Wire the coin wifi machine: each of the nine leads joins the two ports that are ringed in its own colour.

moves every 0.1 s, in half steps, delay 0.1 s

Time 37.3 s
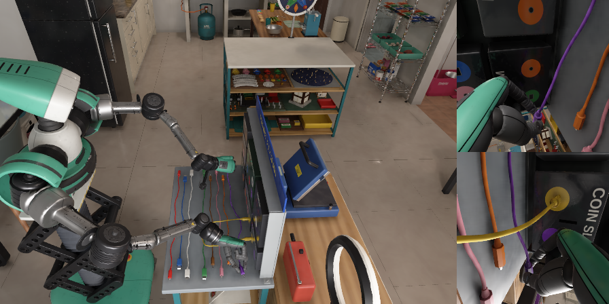C538 R511751409534563430590499543002t515535625i516560625m506545563r490542557l478541551e414682381 L499740529519564574403501525002t515465624i516442626m507455563r490458556l478458551e415670558

R490488499501462503500t502510497i502491497r499501499 L451454444501536503500t504481493i504520492
R488486498502462501500t501510497 L459458440501536503500t503481493
R485488499500464500500t501512496i501490497r500501500 L466460436500536500500e492470518
R485492499500464500500t501510497i501491498 L473462434500536500500e494470513
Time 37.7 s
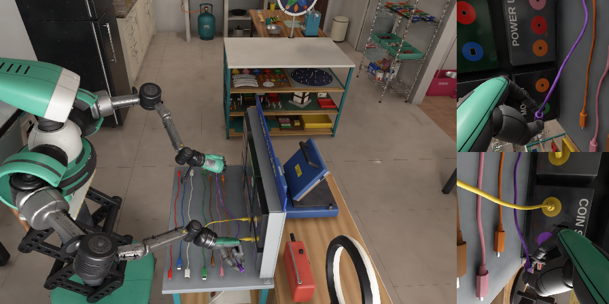C538 R509748409551563442576500565002t515536625i516560625m506545563r490542556l478542551e408679371 L491731516538564566413501549001t515465624i521442626m507455563r490458556l478458551e412664565

R485494499502464501500 L479464434499536502500t503485495i498518493e496476507
R485494499502464501500i501490497 L486466432499536502500t504490497i497512495r500499499e500480500
R485496501499464502500 L491468430500536500500t504492498i498510496e501482498
R485496501499462502500i501491497 L496472429500536500500i501509497e505484491
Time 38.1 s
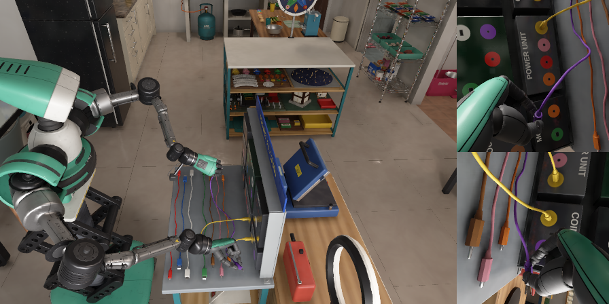C538 R506747410564564457555500583002t515536625i516560626m506545562r490543556l478542551e403676365 L488724502554564554429500571002t517466624i516442626m507455563r490457556l478458551e412659565

R489492503502462501500 L500470430500536500500t501491497e506480489
R488498505502464501500t502512496i502489496 L500476430499536502500t500489497i501510497
R492492506500464500500t502513496i502487496 L502470429497538501500
R492494506499464502500t502511496i502489496 L504470430498538499500t500488496i502512496
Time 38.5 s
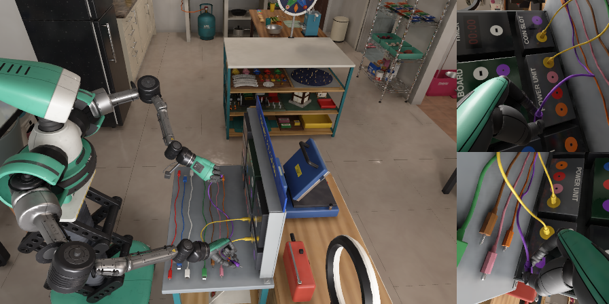C538 R504746411573564476531500595002t515536624i516560626m506545563r490543556l478542551e400672361 L488718486566565538451500587002t517466624i516442626m507455563r490457555l478458551e413656562

R494494506502464501500t501510497i501490497 L505470428500536500500t500486496i502514495
R497494510502464501500i501491497 L508470425500536500500t501485495i503516494e510470470
R499496508499462502500t501510497 L512470424500536500500t501483494i503518493
R506494508499462502500 L526470426498536499500t501481493i503520492
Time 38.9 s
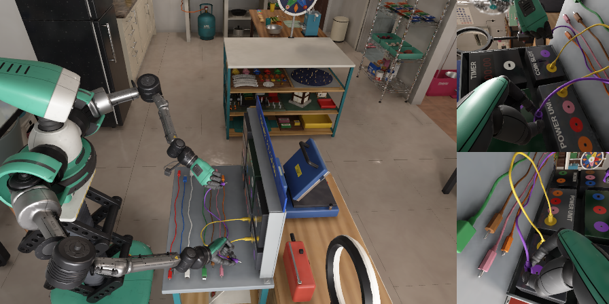C538 R503744414577564497504500600003t515535624i516560626m506545563r490543556l478542551e402667363 L491711469574564519475500597002t517465624i516442626m507455563r490457555l478458551e416650556

R508498509501464503500 L538480435499534502500
R514496509502468501500 L553486454499528502500
R517498506500474500500 L559496473498522499500
R526500504500484500500 L554500490498512499500
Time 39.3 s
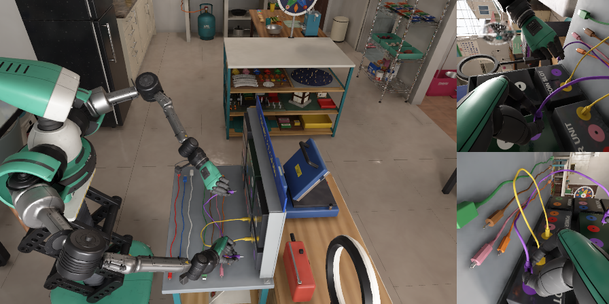C538 R506744416575564515481500598003t515535624i516560626m506545563r490543556l478542551e407668368 L501709458576565503496500600002t517465624i516442626m507455563r490457555l478458551e418644544

R532500506 L542500499e504484457
R522502505 L525498502t500484495i503517494
Lt500490496i502511496
L500498500t500492497i502509497
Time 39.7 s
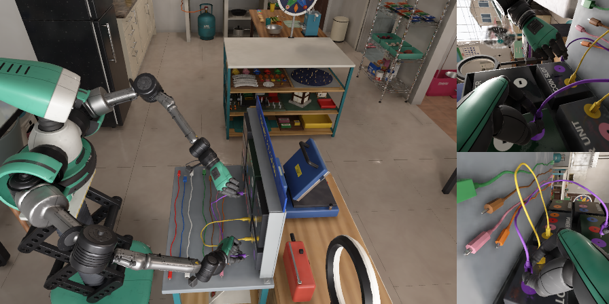C538 R511745417575564517478500598003t515535624i516560626m506545563r490543556l478542551e411670373 L507709458576565502498500600002t516465624i516442626m507455563r490457555l478458551e419642538

L497500501501500498500
R500498500
Lt500490497
L499504497499502502500
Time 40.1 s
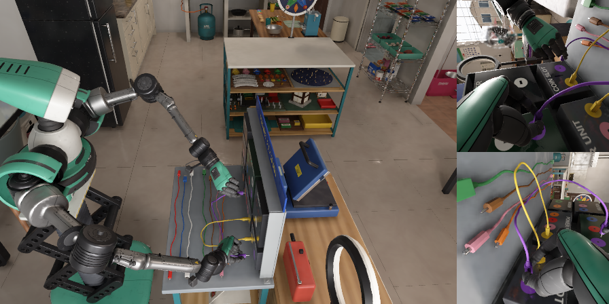C538 R510745417575564517478500598003t515535624i516560626m506545563r490543556l478542551e411670373 L507709458577564502498500600003t516466624i516442626m507455563r490457555l478458551e419643539

R508498502499498502500 L499512491500504506500
R516496503499498504500 L512500495498502506500
R516498503 L523486506t502490497i501510497
R515500501 L521488507500498500500t502491498
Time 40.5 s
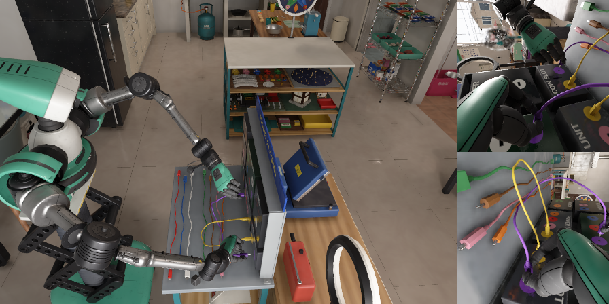C538 R513744417573566517477500597003t515535624i516560626m506545563r490543556l478542551e413670376 L509710458575567500499501600003t515466624i516442626m507455563r490457555l478458551e417633525

R510500501 L511498504i501509497
R510498503 L508500502
R508498502 L508500502
R508500501 L506500500
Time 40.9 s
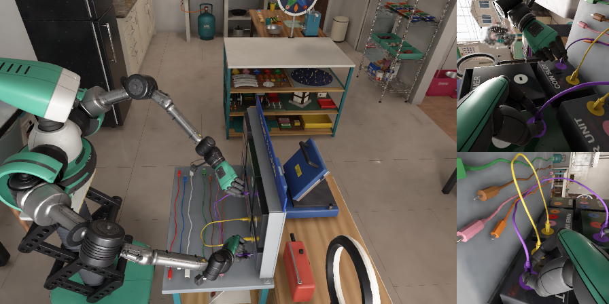C538 R515744418573566517477500597003t515535624i516560626m506545563r490543556l478542551e415672378 L511710458575567501499500600003t516466624i516442626m507455563r490457555l478458551e417634523

R507500498 L507498498
R506498500 L506498500
R506498500 L506500502
Rt500512497i502489497 Lt500489497i502510497
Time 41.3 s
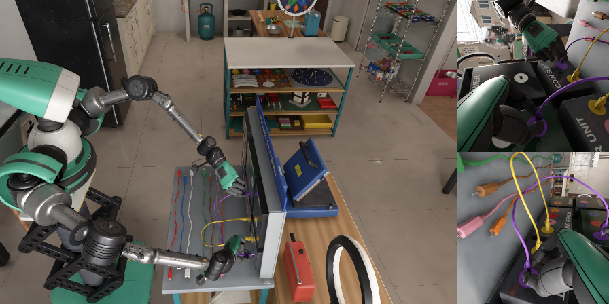C538 R516744418573566517477500597002t516535624i516560625m506545563r490543556l478542551e415672380 L512710458575567501499500600003t517466624i516442626m507455563r490457555l478458551e417635523

Rt500513496i502487496 Lt500487496i502512496
Rt500515495i502485495 Lt500486495i502514495
Rt501517494i503483494 Lt500484494i502516494
Lt500484494i502517494
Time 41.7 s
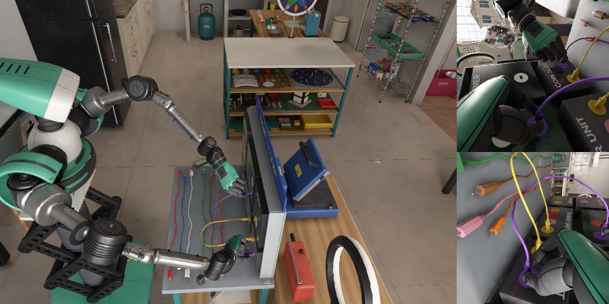C538 R516744418573566517477500597002t515536624i516560626m506545562r490543556l478542551e416672380 L512710458574567501499500600002t516465624i516442626m507455563r490457555l478458551e417635523

Rt502523490i505477490 L504500501t501478491i504523490r500500501
R506500502t503530486i505470485 L506500502t502471487i506530485
R508500502i506471486 L510500503t502470486i506531484
Rt503528487 L513502504
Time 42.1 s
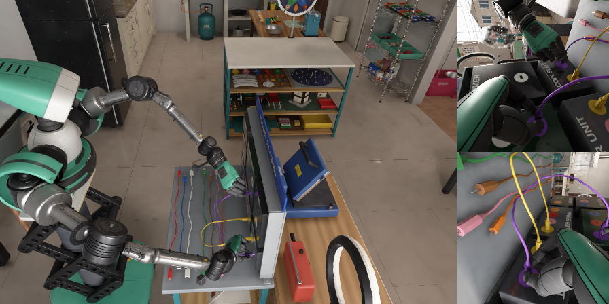C538 R517744418573566517477500597000t516537624i516559625m506545562r490543556l478542551e416673380 L513710458575567501499501600001t516464624i516443626m507455563r490457556l478458551e417635523

R504500501t503530486i506470485 L513502504r500500499
R508500501 L515502507
R513502500 L516502507
R515504499 L518504508
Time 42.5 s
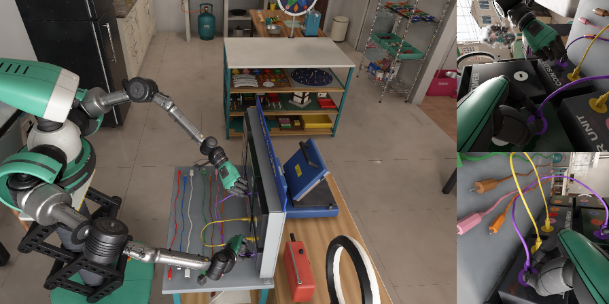C538 R517744417573566517477500597000t516537624i516559626m506545563r490543556l478542551e416673382 L514710458574567500499501600000t516464624i516442626m507455563r490457556l478458551e418637523

R518504497 L523506507
R518504497 L523506507
R520504496 L522506509
R520506496 L526508511
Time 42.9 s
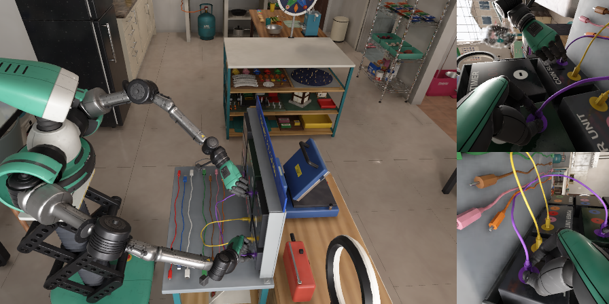C538 R519744417573566518477500597000t516538624i516560626m506545563r490543556l478542551e418675385 L515710459574567500499501600000t516464624i517442626m507455563r490457556l478458551e419639523

R523506495 L528508511
R522506497t501528487 L529508509t503472487i506532483
hold
R520504498
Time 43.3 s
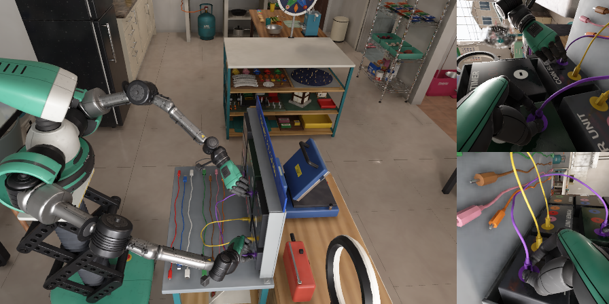C538 R519744417573566518477500597000t517539624i516560626m506545563r490543556l478542551e418677387 L515710459574567500500501600000t517464624i516442626m507455563r490457556l478458551e419640522

L527508509
hold
Rt502528487 L527508509
hold
R518504497 L523508507
R509502499 L510504503500500500500e502502513
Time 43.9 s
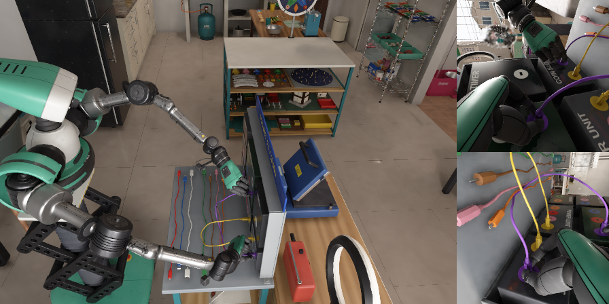C538 R519744417573566518477500597000t519539624i516560626m506545563r490543556l478542551e418676387 L515710459574567500500501600000t518464624i516443626m507455563r490457556l478458551e419639522

R500502500499500502500t500519492i504479491 L500502500t500481493i504522491e501496517
R500502500t500505499i501495499 L500502500t500495499i501505499e499498515
R500502500t500499500i499500500 L500500500t501500500i500499500
R497502501t499499500i497501500 Lt501501500i500499500
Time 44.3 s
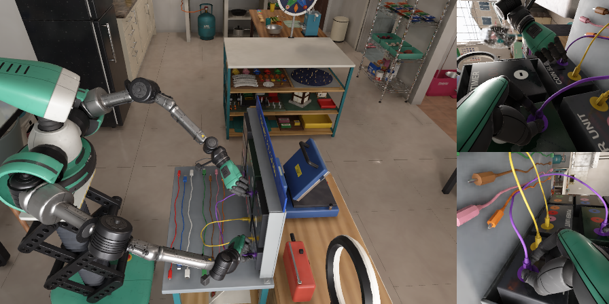C538 R519744417573566518477500597001t519538624i518562626m506545563r490543556l478542551e418674383 L515710459574567500500501600002t517465624i516441626m507455563r490457556l478458551e419639526

R496498501t500498499i499501499 L498496499499500502500t501502499i500499499
R485490499t500498499i500502499 L481488500t500502499i500498499
R473480500500502500500t499492500i499506500m500500502r500499502l500499501 L463478503500498500500t499506500i499493499m500500502r500501502l500501501
R466474501501508498500t498490501i500507500m500498506r500497503l501497503 L446472510500490500500t498508501i499491500m500502507r500503503l501503503
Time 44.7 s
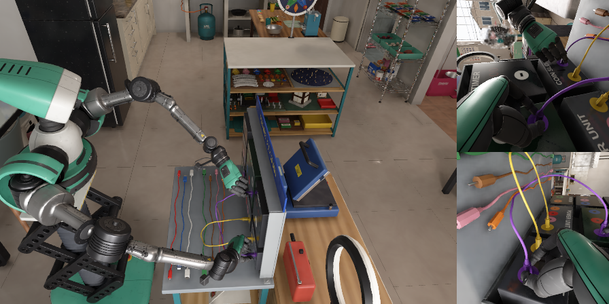C538 R517743417573567517477500597005t519535623i516564625m506545563r490543556l478542551e415671378 L513708459574568500499501600006t518467623i516439625m507455563r490457556l478458551e417635528

R465476503501514498500t497492501i499504500m500499504r500498506l500499504 L440476523500480500500t498506501m500501504r500502506l500501504
R472482503500524500500m500499506r500499504l501499503 L450492543500470500500i500497500m499501506r500501504l500501503
R479486506500532500500t498504500i500495500m500500507r500500507l501499506 L466512558500466500500t499497500i501502500m499500506r500500507l501501506e490488551
R483488507500534500500t499504499i500497499l501499505 L482526568502464501500t500489498i502510498m500500505r500500504l501501504e502518558
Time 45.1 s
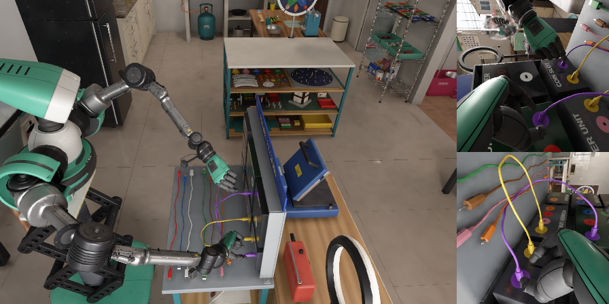C538 R511738417575566507490500600016t516526625i515569626m506544569r490540562l478540555e409664369 L502705465573567512483501599015t516474624i515431625m506456569r490459561l478460555e413627537

R485488508500534500500t500512497i501489497m500500502r500500502l500500503 L490530568502462501500t499498500i500503500m500500504r500500504l501500504e507536557
R484492510500534500500t500502500i500497500m500500501r500500501l500500501 L493534565502462501500t500491498i500508498m500500501r500500501l500500501e509546549
R486490510500534500500t501508498i501491498m500500499r500500499l500500499 L495530561502462501500t499504501i498497501m500500501r500500501l500500501e509550543
R487494513498534499500t502516494i503483494m500500497r500500497l501501498 L495528559503462499500i499498501e507548536
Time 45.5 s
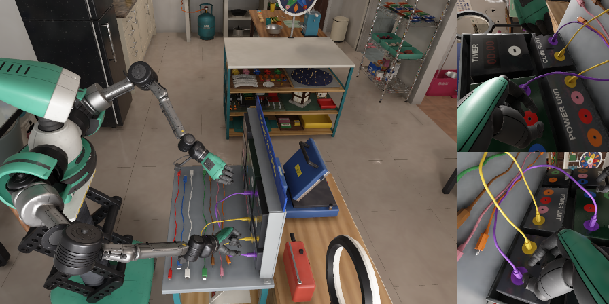C538 R508736418574566488516500599004t515533623i516562625m506544573r490540566l478539559e406659366 L499711480567567532457500590004t515466623i516439624m506456574r490460566l479461559e415636548

R485502514498534499500t500496501i500503501m500500501r500500501l500500501 L493530559503462499500e506544525
R487504515500536500500t499491503 L495528559502462501500e506544519
R489506513500536500500i498510503r500500502 L495528559502462501500e503534516
R490510511498534499500 L496530558501462498500
